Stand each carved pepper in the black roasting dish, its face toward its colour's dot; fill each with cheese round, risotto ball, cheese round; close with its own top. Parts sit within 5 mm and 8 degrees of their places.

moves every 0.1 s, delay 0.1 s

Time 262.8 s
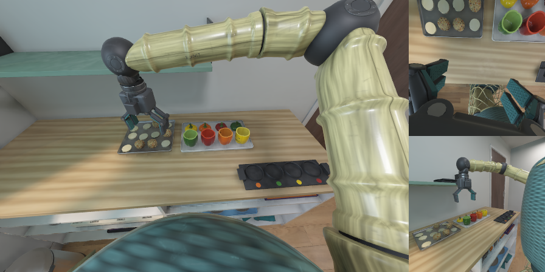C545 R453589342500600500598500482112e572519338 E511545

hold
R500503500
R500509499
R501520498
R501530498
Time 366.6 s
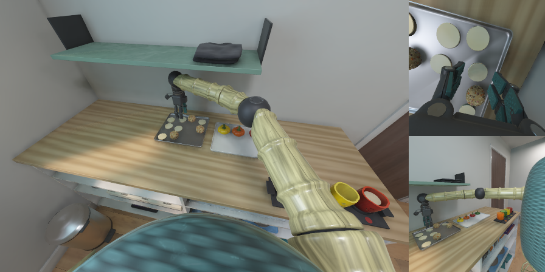C545 R463642438500600500524500597060e549580354 E511545

hold
R501506501
R502512502
R501519502
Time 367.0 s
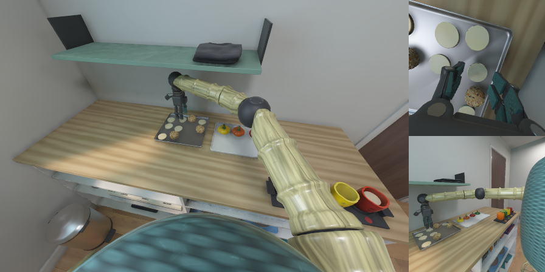C545 R464644439500600500524500597060e549580354 E511545

R500522501e498517500
R500519500
R501512500
hold
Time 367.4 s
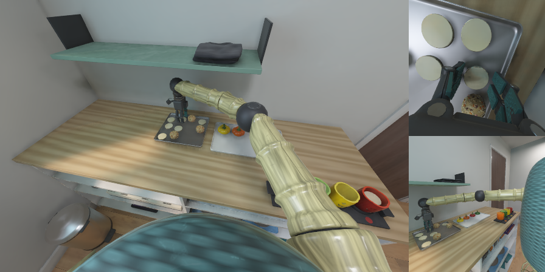C545 R464652439500600500524500597060e548585353 E511545

R500501499
R499500500500500500484
hold
hold
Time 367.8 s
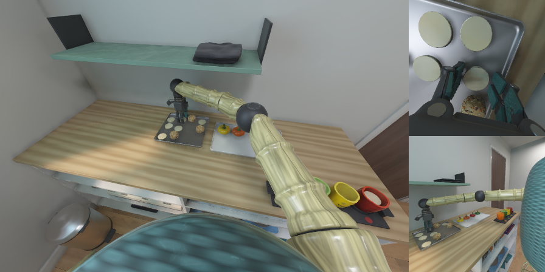C545 R464653439500600500524500597057e548586354 E511545

hold
hold
R500499500500500500493
R500499500500500500504
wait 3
R500500499
hold
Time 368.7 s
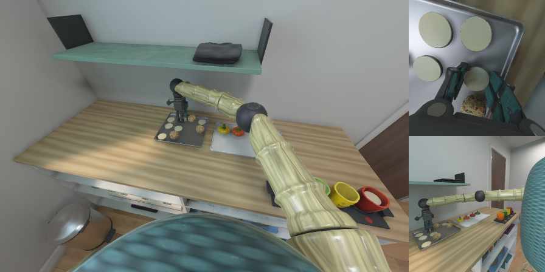C545 R464653439500600500524500597050e548586354 E511545

hold
hold
R500493500
R500485500
R502474499
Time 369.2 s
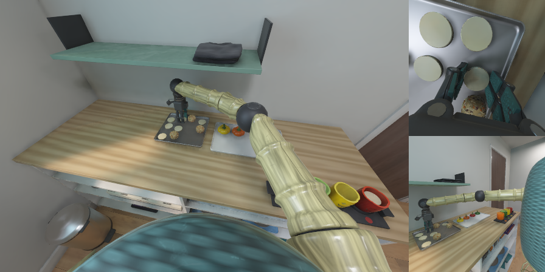C545 R464652439500600500524500597050e548585353 E511545

R505469496e510484501
R513472492e524487500
R524483486e538490500
R539491478499501500500e557494498
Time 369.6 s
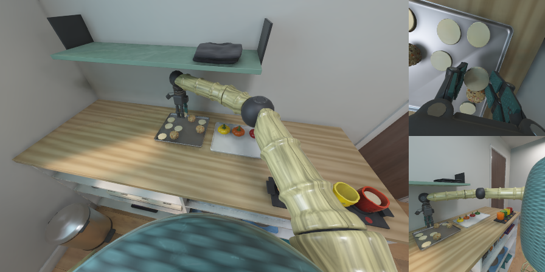C545 R467640437500600501524499597050e554579354 E511545

R550496471499502500500e569497495
R555499467499502500500e572499491
R555501466e570499486
R556501466498502500500e567500483
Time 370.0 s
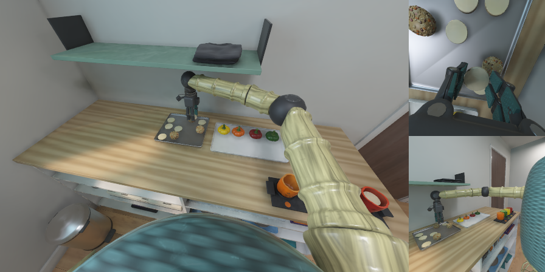C545 R486638426500600502526498596050e581577352 E511545

R556500467e562499481
R555499467499502500500e559497478
R554501466499502500500e557499475
R556501467498502500500e557499471
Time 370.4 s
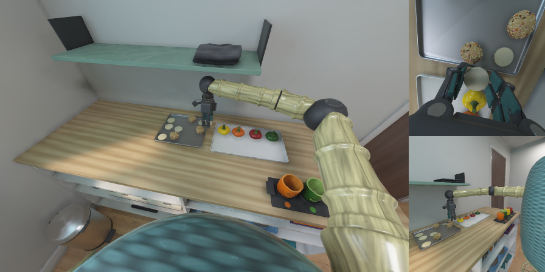C545 R510638411500600501529499596050e610576344 E511545

R556499467498502500500e554499469
R555500466499502500500e551501467
R555500467499502499500e551499463
R555501467e548499461
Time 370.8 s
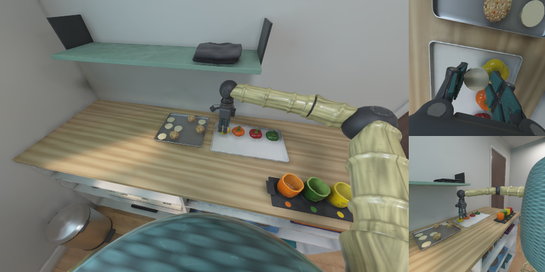C545 R534637397500600501532499595050e634575330 E511545

R555500467499502500500e548502457
R555500467499502500500e546501454
R556500467499502500500e542499452
R556499466499502499500e540501450
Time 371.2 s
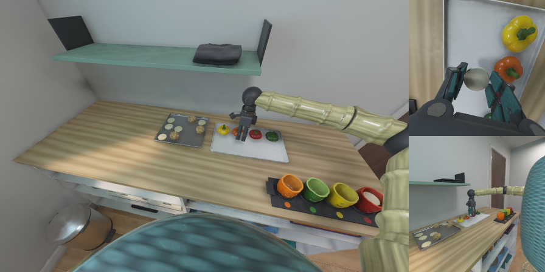C545 R558638383500600501534499594050e655576312 E511545

R554494467e537498448
R554492467499502500500e534498446
R553493466499502500500e531502444
R553491465499502500500e528499442
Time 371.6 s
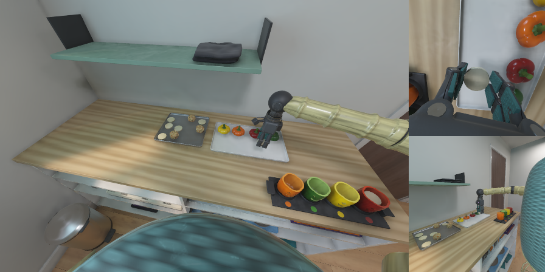C545 R582635368500600501536499593050e672576288 E511545

R551492462e526501438
R549490460499502499500e522500438
R547491457499502499500
R545490456
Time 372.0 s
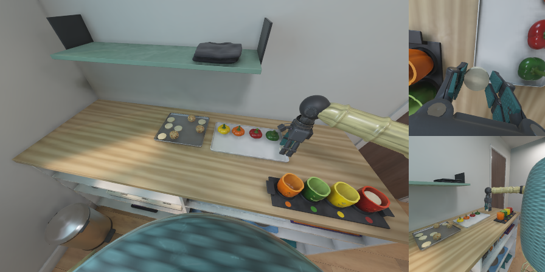C545 R604631352500600501539499592050e683575262 E511545

R542491454499502500500
R538491455
R534494456499502500500
R530496458
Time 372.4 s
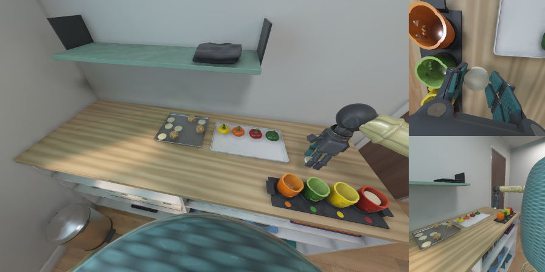C545 R623628333500600501541499591050e689576232 E511545

R526498460
R521499465499501500500
R518500469
R515502473500501499500
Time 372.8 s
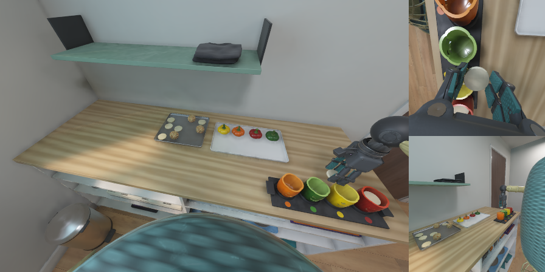C545 R634627316500600501543500590050e688580209 E511545

R512504477
R508508484
R504511491
R502510496499500500500
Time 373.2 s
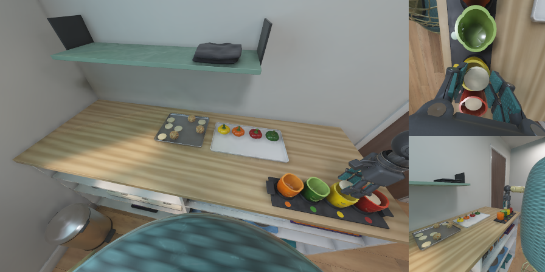C545 R640629306500600501544499590050e686583195 E511545

R501507499
R500503500
hold
hold
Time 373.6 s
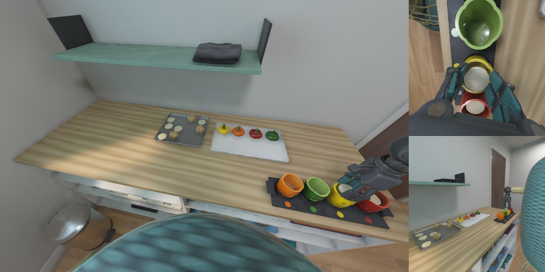C545 R641632304500600500544500590050e685583193 E511545

hold
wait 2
R499499500500500500514
hold
hold
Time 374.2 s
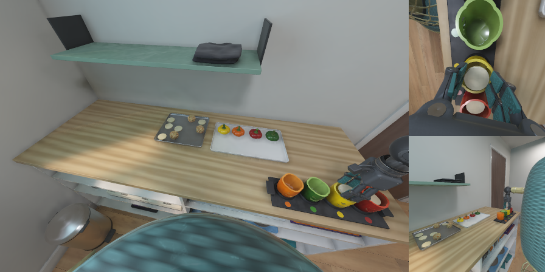C545 R641632305500600500544500590059e685583193 E511545

R499500500
hold
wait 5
R497494501
R493489503
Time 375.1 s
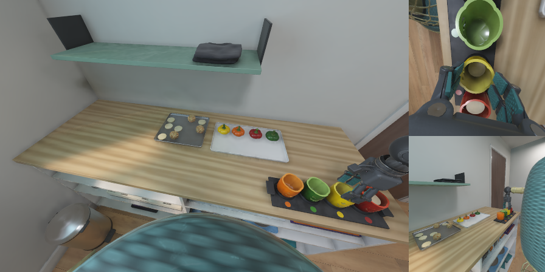C545 R641632304500600500544500590064e685583194 E511545

R483488509
R472492514
R459496521
R449498526500500500504
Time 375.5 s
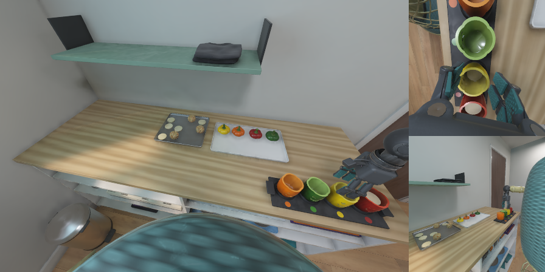C545 R634628308500600500544500590064e687581201 E511545

R444499528e505490566
R444500528e501492569
R443500529e497491572
R443500529e493491572
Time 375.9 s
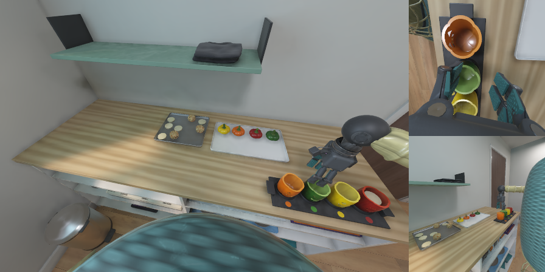C545 R611627319501600500544500590068e689577229 E511545

R443500529e487494574
R443500529
R443503529
R443504529e472496570
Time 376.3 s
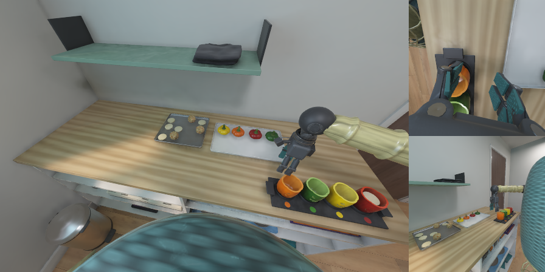C545 R586629332501600499544500590068e683574263 E511545

R443505528e469499567
R444506528e466499563
R444505529e461498561
R444506529e459499557
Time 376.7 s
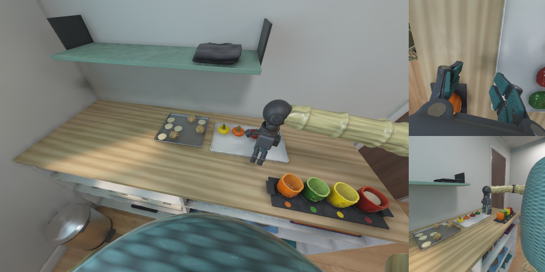C545 R561630344501600499544500590068e669572293 E511545

R443506529e456499554
R444506529e454501550
R444505529e451502547
R443506529e451504543
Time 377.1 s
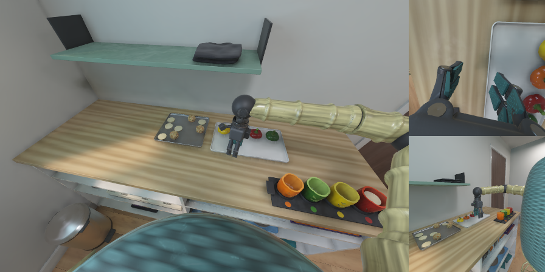C545 R537633356501600499544500590068e649571317 E511545

R444506529e450505539
R444505529e447502536
R444505529e448504532
R444506529e446504529
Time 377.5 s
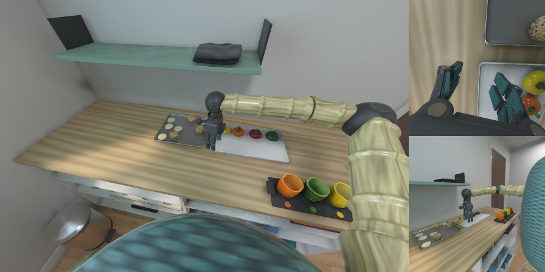C545 R512635369501600499544501590068e626572335 E511545

R444506530e445504526
R444505530e444505523
R446504529e446505519
R448503528502500500500e445502516
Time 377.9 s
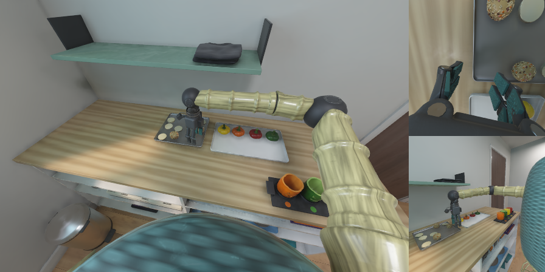C545 R487638381501600499544501590068e601575347 E511545

R453502525e450501512
R457501523e455503509
R464502520e462503506
R470503518e467501504
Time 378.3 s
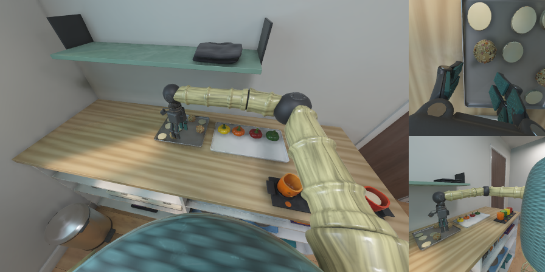C545 R466639391501600499544500590068e578576353 E511545

R477505514e473505503
R483504512
R488504508
R492502505
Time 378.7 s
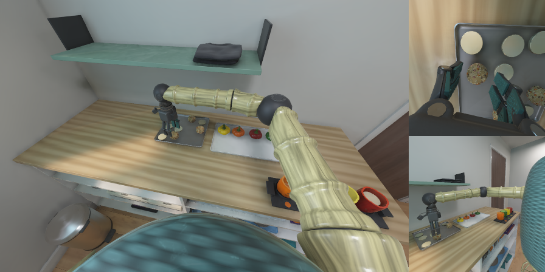C545 R454641397501600500544500590068e566577354 E511545

hold
R500500502
R501500501
hold
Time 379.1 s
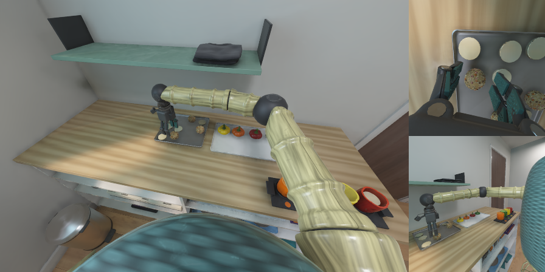C545 R452642399501600500544500590068e563577354 E511545

hold
hold
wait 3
R501504499
R502509499
